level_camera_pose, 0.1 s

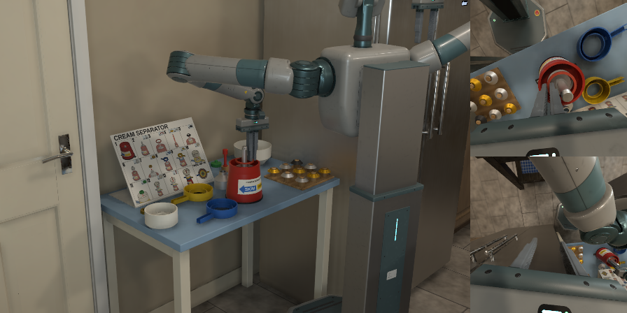R 744 265 2258, 0 100 0, -86 0 -51, 60. L 69 728 2173, -1 100 -1, -86 -1 -51, 7. Base. Camera 883, 0 32 95, 100 0 0
R686566815500600500414500449060 L517682793499600499414499449007 B500500500

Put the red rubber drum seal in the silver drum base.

L517686793499600499414499450000
